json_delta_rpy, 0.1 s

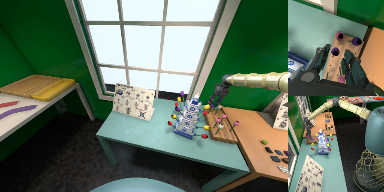R 962 -399 204, 11 1 -99, 4 -100 0, 44. Base. Camera 134 23 792, 76 21 -61, 27 -96 0

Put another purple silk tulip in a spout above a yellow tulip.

{}
